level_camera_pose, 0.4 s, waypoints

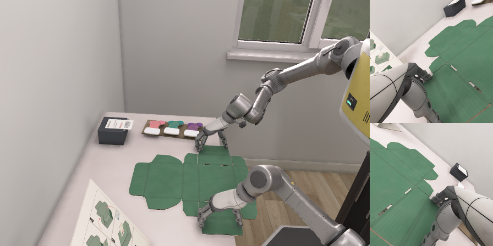R 169 778 1050, 6 100 0, -100 6 -6, 104, tips 9 -10 133, 25 111 135, 7 113 135, -11 113 131. L 165 778 655, 6 100 0, 99 -6 -8, 104, tips 9 10 133, 25 -109 136, 6 -114 135, -11 -113 131. Base. Camera 1598, 3 53 85, 100 -6 0
R542694513506600500400506494104t500500500i500500500m500500500r500500500 L541694414506600500599494492104t500500500i500500500m500500500r500500500 B500500500

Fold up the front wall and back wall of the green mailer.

R541689514507600501400507494104i500501500 L540689412507600500599493492104i500496499m500501501
